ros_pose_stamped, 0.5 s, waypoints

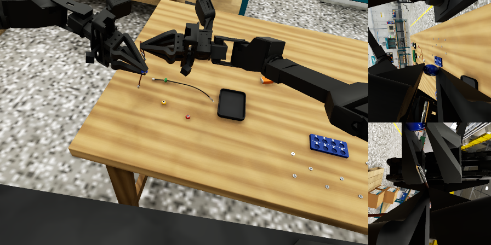R 427 -30 234, -12 99 1, -51 -7 86, 1. L 380 -33 214, -29 -90 -32, 34 22 -92, 13. Camera -13 -142 565, 61 1 -79, 13 -99 8
right_pose: {position: {x: 0.4266, y: -0.0301, z: 0.2340}, orientation: {x: -0.227, y: 0.667, z: 0.694, w: 0.148}}
right_gripper: {position: 0.0011}
left_pose: {position: {x: 0.3797, y: -0.0334, z: 0.2135}, orientation: {x: -0.227, y: -0.779, z: 0.584, w: 0.015}}
left_gripper: {position: 0.0128}

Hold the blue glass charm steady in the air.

right_pose: {position: {x: 0.4069, y: -0.0381, z: 0.2305}, orientation: {x: -0.145, y: 0.660, z: 0.707, w: 0.208}}
right_gripper: {position: 0.0000}
left_pose: {position: {x: 0.3796, y: -0.0334, z: 0.2135}, orientation: {x: -0.227, y: -0.779, z: 0.584, w: 0.015}}
left_gripper: {position: 0.0024}
